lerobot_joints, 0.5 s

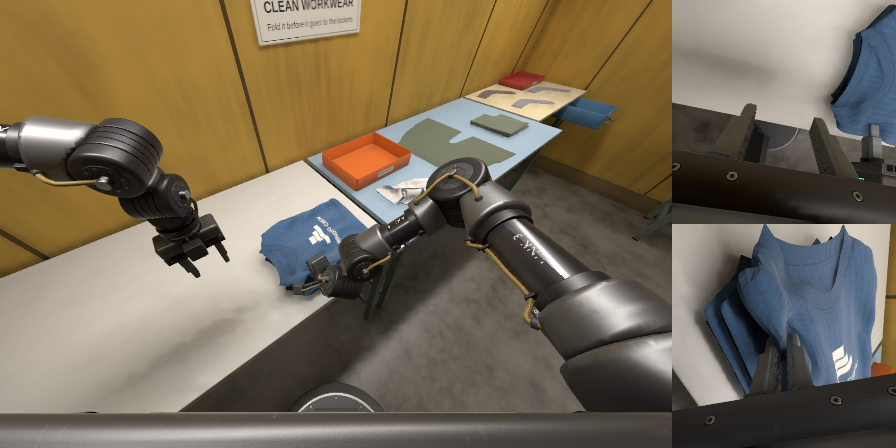R joints 84 -1 -128 104 -24 -53 -133, 490 75 884, 56 43 -71, 56 43 71, 8. L joints 116 44 -119 132 -71 7 31, 410 294 1052, 0 0 -100, 61 -79 0, 57. Torso joints 811. Base. Head 0 48. Camera 129 0 1505, 67 0 -74, 0 -100 0
{"right_j1.pos": 83.9, "right_j2.pos": -0.7, "right_j3.pos": -128.4, "right_j4.pos": 104.4, "right_j5.pos": -23.8, "right_j6.pos": -53.1, "right_j7.pos": -133.4, "right_grip.pos": 7, "left_j1.pos": 116.0, "left_j2.pos": 44.5, "left_j3.pos": -118.5, "left_j4.pos": 131.6, "left_j5.pos": -70.7, "left_j6.pos": 7.3, "left_j7.pos": 31.2, "left_grip.pos": 52, "t1.pos": 811.1, "forward.pos": 0.0, "left.pos": 0.0, "turn_left.pos": 0.0, "pan.pos": -0.1, "tilt.pos": 48.1}

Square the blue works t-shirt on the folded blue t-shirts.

{"right_j1.pos": 83.8, "right_j2.pos": -0.1, "right_j3.pos": -128.7, "right_j4.pos": 106.6, "right_j5.pos": -23.9, "right_j6.pos": -54.9, "right_j7.pos": -132.9, "right_grip.pos": 17, "left_j1.pos": 116.0, "left_j2.pos": 44.5, "left_j3.pos": -118.6, "left_j4.pos": 131.6, "left_j5.pos": -70.7, "left_j6.pos": 7.3, "left_j7.pos": 31.2, "left_grip.pos": 52, "t1.pos": 811.0, "forward.pos": -0.1, "left.pos": 0.0, "turn_left.pos": 0.0, "pan.pos": -0.1, "tilt.pos": 48.1}
